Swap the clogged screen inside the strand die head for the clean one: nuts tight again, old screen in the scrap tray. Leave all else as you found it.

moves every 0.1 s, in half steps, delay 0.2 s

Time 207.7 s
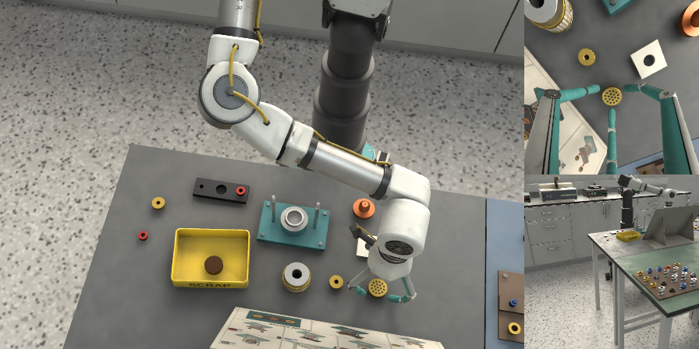C562 R556819352500600500594500534054t500467699i529516699m471517700e484717401

Rt500503500i498499500m502499500
Rt500505500i496498500m504497500
Rt500505500i496498500
Rt500505500i496498500m504497500
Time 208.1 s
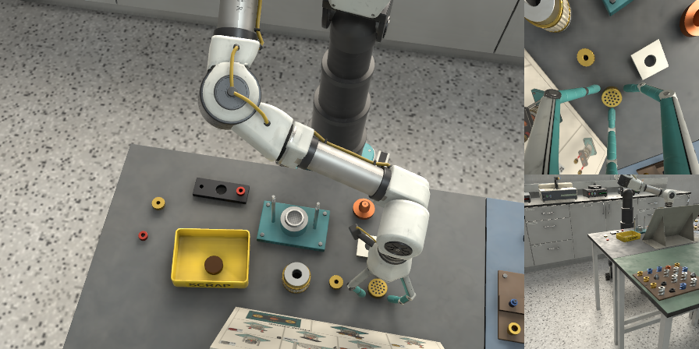C562 R556820352500600499594500534050t500470699i527516699m473516700e484717401

Rt500505500i496498500m505498500
Rt500505500i496498500m505498500
Rt500505500i496498500m505498500
Rt500500499i496498500m501500500
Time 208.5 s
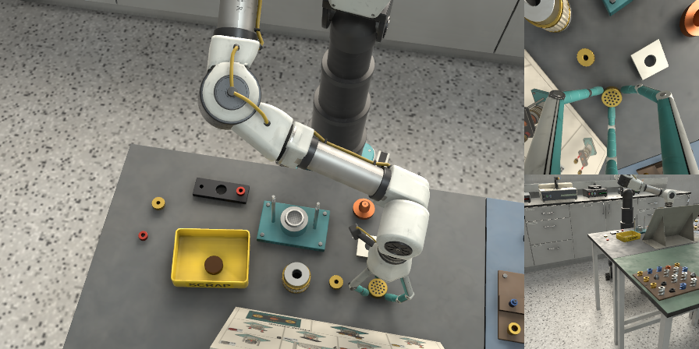C562 R556820352500600499594500534038t500476700i522513699m478513700e484717401

Rt500504498i495497498m506496498
Rt500512496i486492495m515491495
Rt500518495i479488492m522487492
R502498500t500514497i484490495m518490494
hold
Rm517489494
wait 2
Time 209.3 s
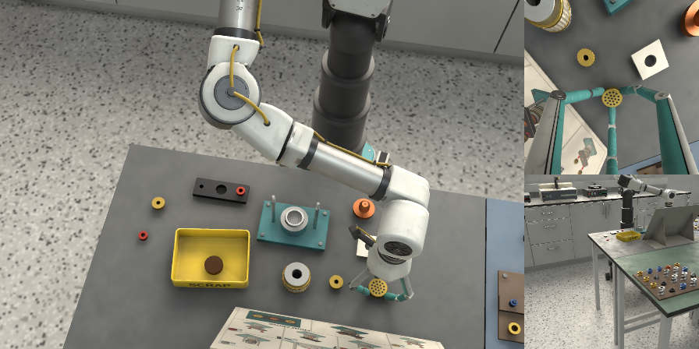C562 R556820352500600499594500534034t500478699i521512699m479513699e484717401

R502488500
R500472502e491480492
R493440505
R482410509
R460388519t500514496i482490494m518488493
R440380528t500516495i480488493m521486492
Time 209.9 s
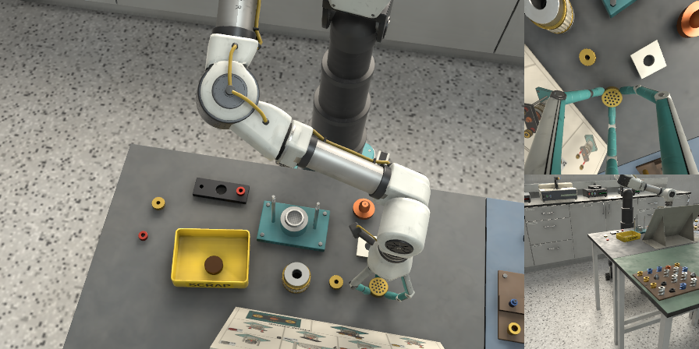C562 R556815352501600499594500534034t500478699i521512699m479513699e480713400

R420386541t500518495i477487492m523485491
R408394553t500518494i477486491m524485490e383438520
R400408564e379442532
R396420575
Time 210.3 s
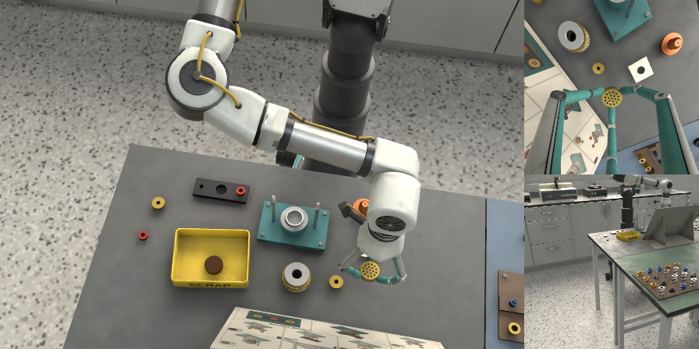C562 R546797357501600499594500534034t500478699i520512699m479512699e464704401

R395436587
R398450596
R403470605
R410490608
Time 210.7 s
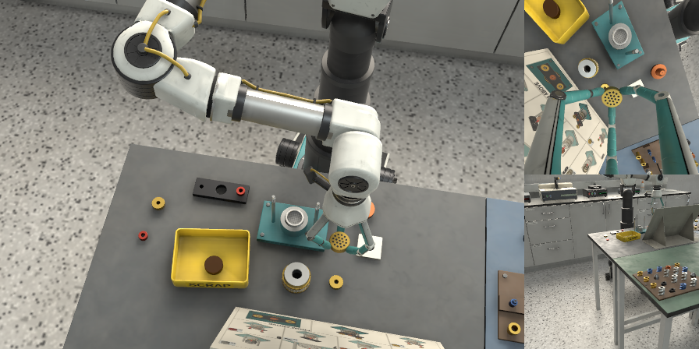C562 R530785368501600499594500534034t500478699i520512699m479512699e445697409

R428524597
R450554577
R473586548e475540536
R490604525e496550522
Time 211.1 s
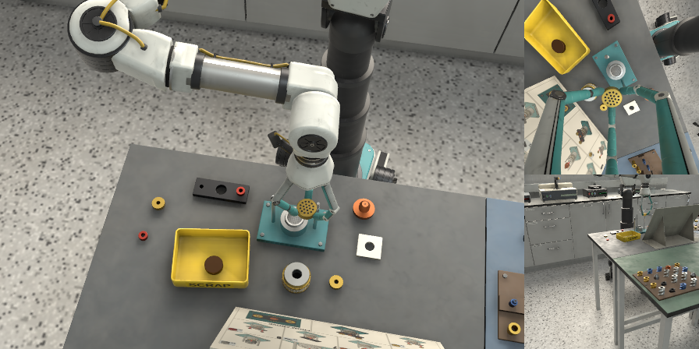C562 R516785384501600499594500534034t500478699i520512699m479512699e431698420

R498602510e506550513
R501586504e508546512
R502556502
hold
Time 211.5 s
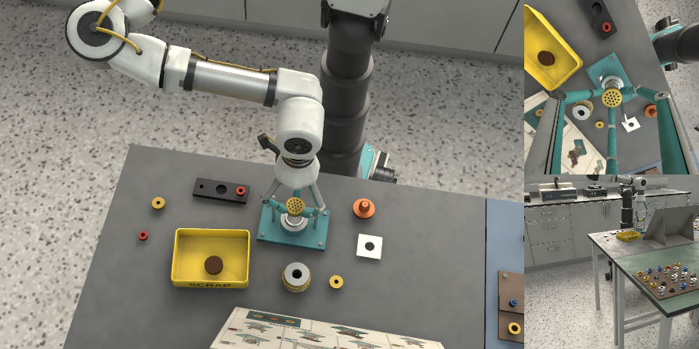C562 R513800388500600500594500534034t500478699i520512699m479512699e431706423

hold
hold
hold
hold
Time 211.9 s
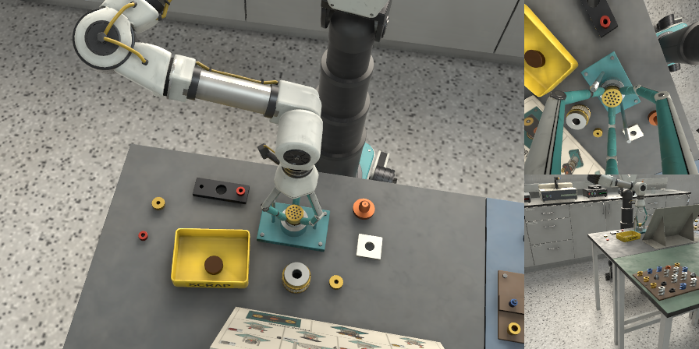C562 R513806389500600500594500534034t500478699i520512699m479512699e432708423

R502500502
R504504503
R504506503
R504508503
R504510503
R504510503
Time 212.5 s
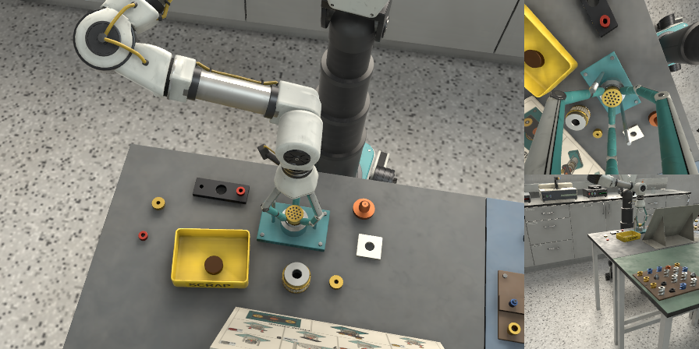C562 R513807389500600499594500534034t500478699i520512699m479512699e432709423

hold
R502502500
hold
hold
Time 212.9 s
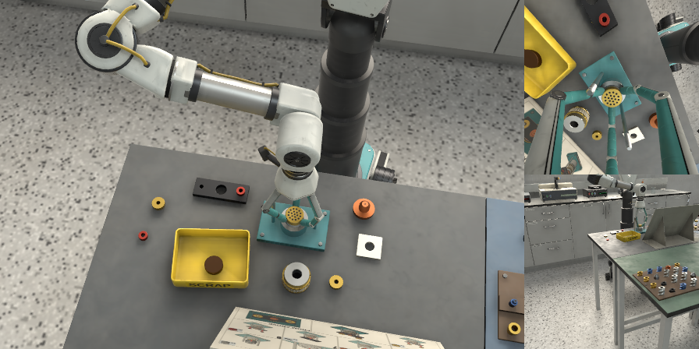C562 R513808389500600499594500534034t500478698i520512699m480512699e432710424

Rt500509498i488492496m512492496
Rt500499500i500500501m500500501
Ri501500500m499500500
Rt500499500i501501500m499501500
Rt500498500i501501499m499501499
Rt500497500i502501500m498501500
Rt500494500i504502500m496502500
hold
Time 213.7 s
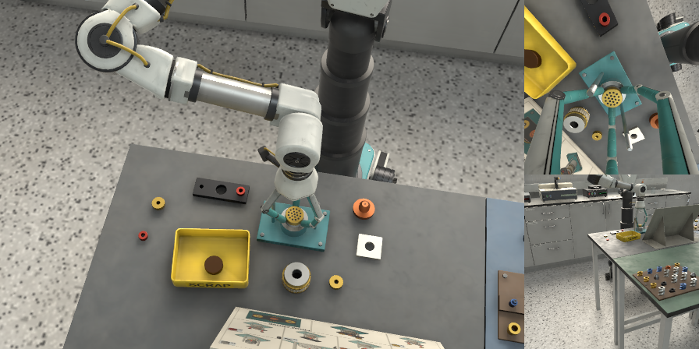C562 R513808389500600499594500534040t500475699i523514699m477514699e432710424

Rm497501500
Rt500498501
R504482503i501500500
R504452503
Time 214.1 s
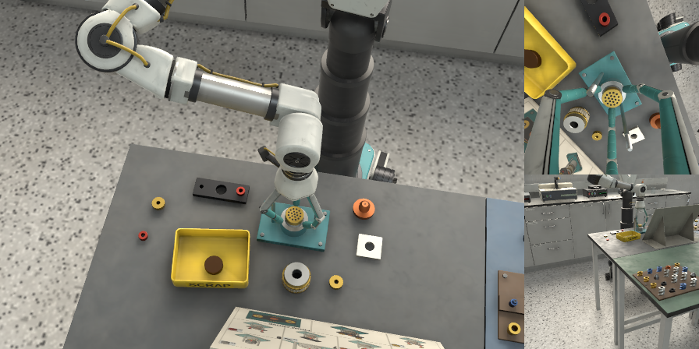C562 R513808389500600499594500534049t500469699i526516699m473516699e432710424

R502416500
R502388500
R501390492t500495500i505503500m495503500
R502412476t500493500i506504500m494504500
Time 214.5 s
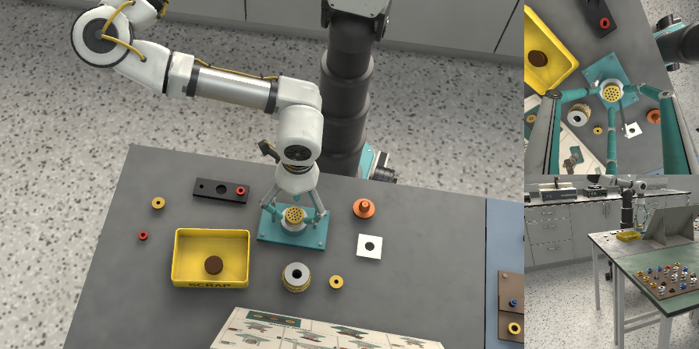C562 R513798389501600499594500534050t500468700i527516699m473516699e431705423

R505448448
R507482414
R509514392
R508538382e550506458
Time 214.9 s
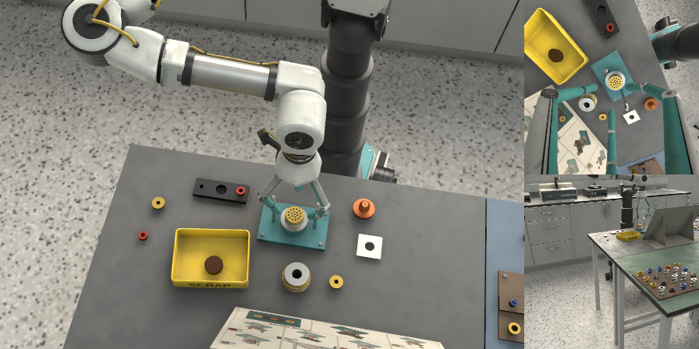C562 R513788382500600499594500534063t500462700i533519699m468519699e432698420

R507560388
R507578400
R505584424
R505580450
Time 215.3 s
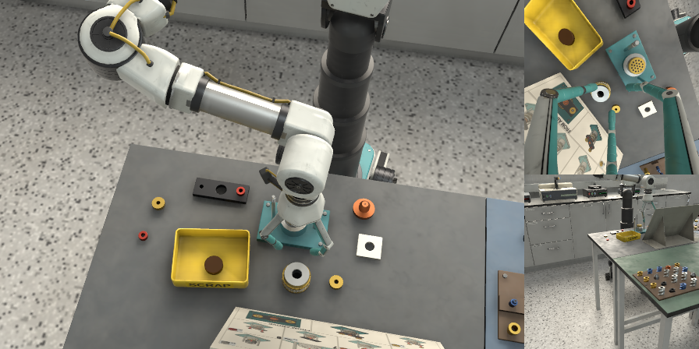C562 R514796364500600500594499534064t500462700i533519699m467519699e440701413

R502562474
R502538490
hold
hold
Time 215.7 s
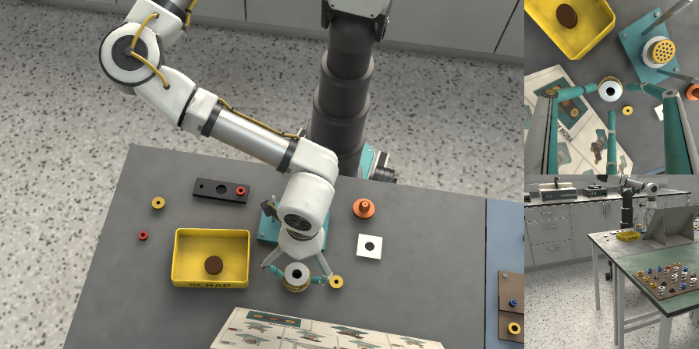C562 R515807358500600500594500534064t500462700i533519699m467519699e445707412

hold
hold
R502504500
R500510500
R500518500
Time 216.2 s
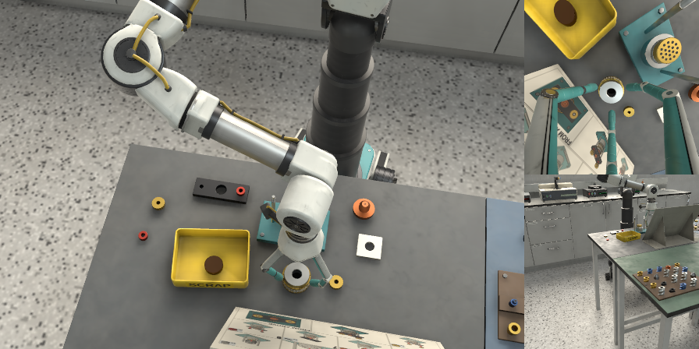C562 R515808358500600499594500534064t500462700i533519699m467519699e445707412

R500524500
R502522502
R502518500
hold
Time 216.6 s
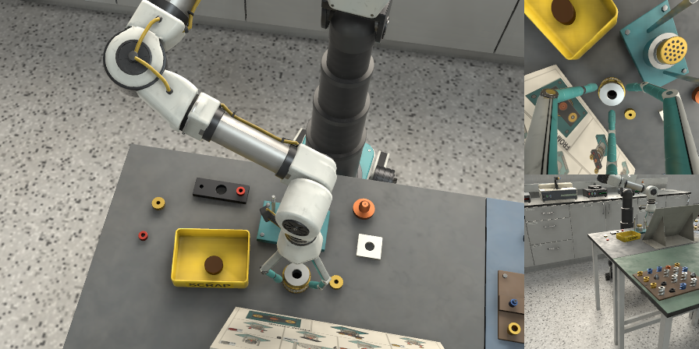C562 R514811358500600500594500534064t500462700i533519699m467519699e446709412

hold
hold
Rt500503500i498499500m502498500
Rt500505500i496497500m504497500
Rt500505500
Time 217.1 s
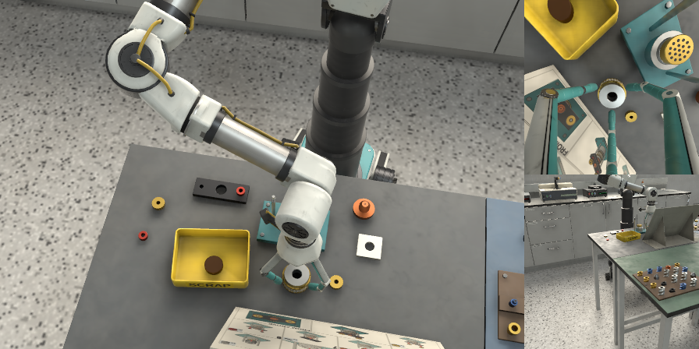C562 R514813357500600499594500534063t500462700i533519699m468519699e446710412

Rt500505500i496497500m504498500
Rt500505500i496498500m504498500
Rt500506500i496498500m504498500
Rt500506500i500501500m504498500
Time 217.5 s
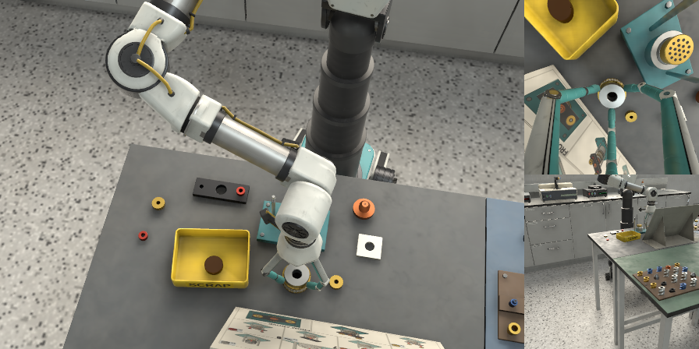C562 R514813357500600499594500534051t500469700i528516699m472516699e446710412

Rt500507498i492495498m508495498
Rt500522493i472483491m527484491
Rt500536486i454473479m544474479
Rt500541483i449471474m550471474
Rt500540484
Ri450470475
